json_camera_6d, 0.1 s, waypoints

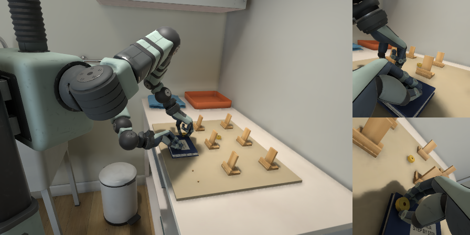R 36 74 945, -4 92 38, 99 9 -12, 14, tips 10 25 104, 20 54 105, 5 49 104, -8 36 46. L 16 110 827, 85 52 5, -29 56 -77, 0, tips 11 -33 104, 18 -40 105, 3 -41 105, -10 -42 102. Base. Camera 472, 4 -92 -38
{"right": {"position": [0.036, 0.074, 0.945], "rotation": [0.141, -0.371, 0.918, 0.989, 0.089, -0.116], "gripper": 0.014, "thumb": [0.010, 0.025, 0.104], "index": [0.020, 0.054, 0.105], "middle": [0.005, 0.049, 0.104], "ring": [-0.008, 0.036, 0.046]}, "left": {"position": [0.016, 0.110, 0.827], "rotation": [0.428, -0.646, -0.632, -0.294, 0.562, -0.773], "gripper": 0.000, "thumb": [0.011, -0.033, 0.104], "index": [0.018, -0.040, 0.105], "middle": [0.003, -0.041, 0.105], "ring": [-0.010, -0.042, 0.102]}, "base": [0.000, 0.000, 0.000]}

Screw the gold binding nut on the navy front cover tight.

{"right": {"position": [0.036, 0.072, 0.950], "rotation": [0.127, -0.380, 0.916, 0.991, 0.081, -0.104], "gripper": 0.000, "thumb": [0.011, 0.028, 0.103], "index": [0.019, 0.052, 0.105], "middle": [0.005, 0.049, 0.104], "ring": [-0.008, 0.036, 0.046]}, "left": {"position": [0.016, 0.116, 0.829], "rotation": [0.431, -0.640, -0.636, -0.302, 0.562, -0.770], "gripper": 0.000, "thumb": [0.012, -0.037, 0.103], "index": [0.018, -0.042, 0.105], "middle": [0.004, -0.040, 0.105], "ring": [-0.010, -0.043, 0.102]}, "base": [0.000, 0.000, 0.001]}
